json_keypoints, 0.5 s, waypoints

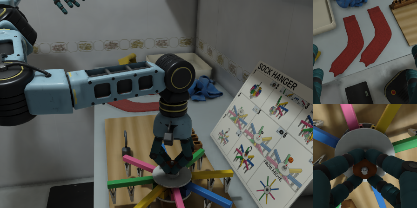R 301 -590 924, 0 0 -100, -73 68 0, 0, tips 19 -7 129, 19 8 129, -19 11 130, -19 -11 130. L 386 182 1204, 55 -41 -73, -67 -73 -9, 112, tips 19 66 131, 19 -66 131, -19 -66 131, -19 66 131. Base. Camera -55 -1053 1339, 51 76 -41, 83 -56 0
{"right": {"points": [301.5, -589.8, 1044.4, 308.8, -596.4, 924.3, 294.1, -582.8, 924.4], "thumb": [19.2, -7.2, 129.4], "index": [18.6, 8.2, 129.0], "middle": [-18.6, 10.5, 130.0], "ring": [-18.6, -10.7, 129.8]}, "left": {"points": [320.7, 231.2, 1292.1, 341.8, 134.1, 1198.0, 430.4, 230.7, 1210.3], "thumb": [18.6, 66.1, 131.0], "index": [18.6, -66.2, 131.0], "middle": [-18.6, -66.2, 131.0], "ring": [-18.6, 66.1, 131.0]}, "base": [0.0, 0.0, 0.000]}

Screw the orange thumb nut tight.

{"right": {"points": [301.4, -589.6, 1044.4, 296.9, -598.5, 924.3, 306.0, -580.7, 924.4], "thumb": [18.5, 1.8, 124.9], "index": [18.6, -5.2, 123.0], "middle": [-18.6, -5.8, 122.9], "ring": [-18.6, 4.9, 121.9]}, "left": {"points": [320.5, 231.1, 1292.1, 341.7, 133.9, 1198.1, 430.4, 230.5, 1210.4]}, "base": [0.2, 0.1, 0.001]}
